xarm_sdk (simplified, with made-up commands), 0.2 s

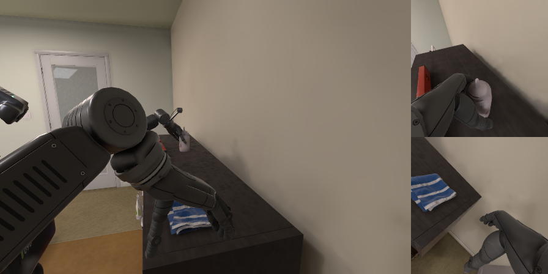R 410 -289 117, 0 0 -100, 98 18 0, 96, tips 15 -12 123, 21 106 124, 4 106 125, -12 107 121, -28 103 103. L 614 647 71, 53 -13 -84, -24 -97 0, 81, tips 15 1 125, 21 -95 126, 4 -95 125, -12 -96 121, -27 -94 107. Camera 345 -585 346, 30 93 -20, 95 -31 0
right.set_servo_cartesian([410.4, -289.4, 116.8, 179.9, -0.1, 100.2])
right.set_gripper_position(850)
right.move_thumb(15.0, -12.3, 122.9)
right.move_index(20.9, 105.7, 124.2)
right.move_middle(3.9, 106.3, 124.9)
right.move_ring(-12.3, 107.2, 121.2)
right.move_little(-27.8, 103.4, 102.7)
left.set_servo_cartesian([613.8, 646.6, 71.2, 179.9, -33.1, -14.0])
left.set_gripper_position(719)
left.move_thumb(14.7, 1.2, 124.7)
left.move_index(21.0, -95.0, 125.6)
left.move_middle(4.2, -95.1, 125.5)
left.move_ring(-12.4, -95.9, 121.2)
left.move_little(-27.3, -94.4, 107.0)

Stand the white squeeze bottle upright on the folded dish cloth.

right.set_servo_cartesian([410.2, -289.4, 116.8, 179.9, -0.2, 100.2])
right.move_thumb(15.5, -12.0, 122.5)
right.move_index(20.8, 105.2, 124.2)
right.move_middle(4.0, 106.5, 124.8)
right.move_ring(-12.3, 107.3, 121.2)
right.move_little(-28.0, 104.9, 102.3)
left.set_servo_cartesian([613.7, 646.4, 71.6, 179.9, -33.1, -14.0])
left.set_gripper_position(698)
left.move_thumb(14.7, 0.2, 124.7)
left.move_index(21.0, -93.0, 125.6)
left.move_middle(4.2, -92.1, 125.5)
left.move_ring(-12.4, -91.9, 121.2)
left.move_little(-27.3, -85.4, 108.9)
